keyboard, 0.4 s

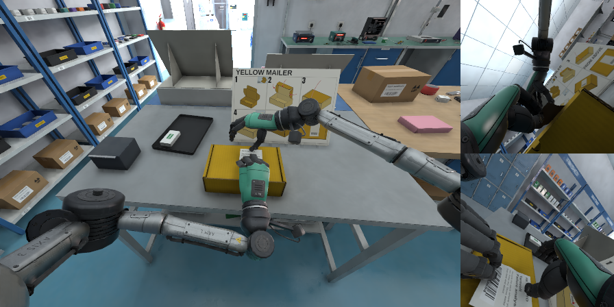R 36 358 445, -39 91 14, -86 -42 31, 60, tips 15 9 125, 21 84 125, 4 85 125, -12 85 122, -28 87 109. L 58 368 351, -16 40 90, -20 88 -43, 0, tips 15 -42 124, 21 -53 125, 5 -51 126, -12 -47 121, -27 -49 109. Base. Head 6 35. Camera 474, -1 67 74, 100 1 0

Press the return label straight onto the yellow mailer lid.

R> f16 x1 L> middle 0 2 -1
